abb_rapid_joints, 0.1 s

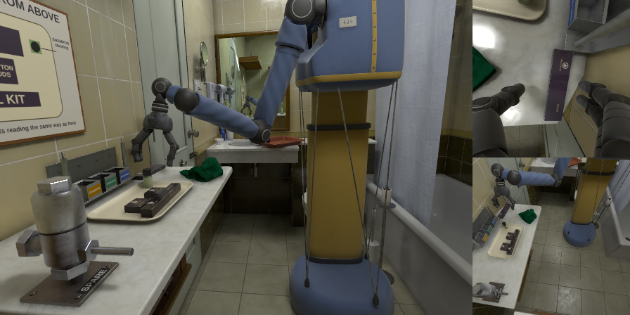R joints 1 18 45 105 36 -108 12, 449 -821 57, 14 -17 -98, -1 -99 17, 99, tips 0 -61 177, 15 60 178, -15 60 178. Torso joints 941. Base. Camera 1367 -398 254, -97 -12 -21, -11 99 -4
MoveAbsJ [0.6,17.8,44.8,104.9,36.1,-108.4,11.8], vmax, fine, tool0;
g_MoveTo 98.8;
Set_thumb [0.0,-61.3,177.0];
Set_index [15.2,59.9,178.2];
Set_middle [-15.2,60.1,178.2];
Set_torso [941.1];
Set_base [0.0,0.0,0.0];

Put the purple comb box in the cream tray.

MoveAbsJ [0.7,20.3,43.9,101.9,36.7,-111.9,15.7], vmax, fine, tool0;
g_MoveTo 98.9;
Set_thumb [0.0,-61.5,177.0];
Set_index [15.2,59.7,177.9];
Set_middle [-15.2,60.4,178.2];
Set_base [-0.1,0.0,0.0];
